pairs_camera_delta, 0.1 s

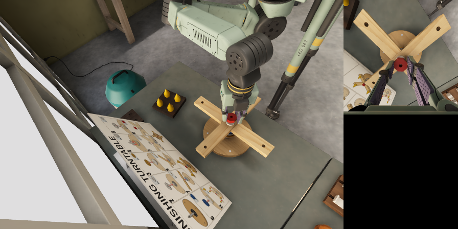R 193 4 587, 14 53 84, 99 -8 -11, 31. Base. Camera 661, -14 -53 -84

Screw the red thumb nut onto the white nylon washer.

position x=+0 y=+1 z=+2 grip=-10 | base forward=+0 left=+0 turn_left=+0.0
